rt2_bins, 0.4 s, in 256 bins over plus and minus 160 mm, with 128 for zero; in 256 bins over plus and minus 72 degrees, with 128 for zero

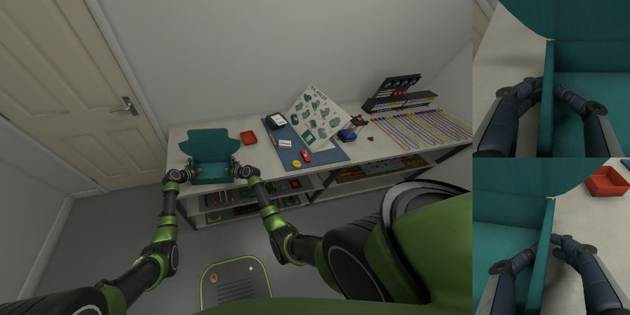R 675 -116 26, 78 -5 -62, 4 -99 13, 10, tips 0 -20 145, 12 6 148, -12 9 144. L 704 128 29, 76 -4 -65, -15 -98 -12, 6, tips 0 11 143, 12 -13 146, -12 -12 144. Base. Head -12 52. Camera 101 -15 844, 60 -13 -79, -21 -98 0

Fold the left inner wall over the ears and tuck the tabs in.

0 128 128 133 128 128 128 255 128 128 128 128 128 128 128 128 128 128 128 132 128 128 128 255 128 128 128 128 128 128 128 128 128 128 128 128 128 128
